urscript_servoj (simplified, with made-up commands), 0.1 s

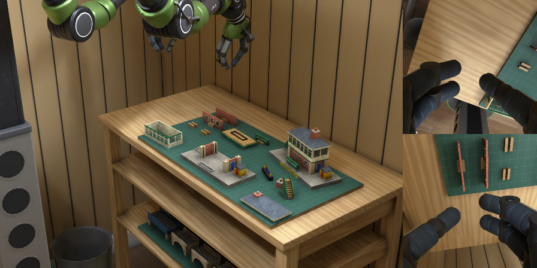R joints -29 41 52 -11 -58 -145, 674 118 218, -9 17 -98, -100 -1 9, 18, tips 0 -18 145, 12 17 147, -12 17 147. L joints 21 20 88 42 -105 101, 575 338 233, 0 0 -100, 34 -94 0, 18, tips 0 18 145, 12 -17 147, -12 -17 147. Torso joints 844. Base. Camera -471 -1318 862, 53 73 -44, 81 -59 -1
right: servoj([-0.5053, 0.7101, 0.9092, -0.1847, -1.0148, -2.5253])
right: rq_move(219)
right: set_thumb([0.000, -0.018, 0.145])
right: set_index([0.012, 0.017, 0.147])
right: set_middle([-0.012, 0.017, 0.147])
left: servoj([0.3738, 0.3508, 1.5398, 0.7298, -1.8278, 1.7567])
left: rq_move(219)
left: set_thumb([0.000, 0.018, 0.145])
left: set_index([0.012, -0.017, 0.147])
left: set_middle([-0.012, -0.017, 0.147])
set_torso([0.844])
set_base([0.000, 0.000, 0.0000])

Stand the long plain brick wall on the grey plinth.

right: servoj([-0.5046, 0.7116, 0.8978, -0.1850, -1.0055, -2.5241])
right: rq_move(218)
right: set_thumb([0.000, -0.019, 0.145])
right: set_index([0.012, 0.018, 0.146])
left: servoj([0.3730, 0.3491, 1.5333, 0.7283, -1.8214, 1.7526])
left: rq_move(220)
left: set_thumb([0.000, 0.017, 0.145])
left: set_index([0.012, -0.016, 0.146])
set_torso([0.825])
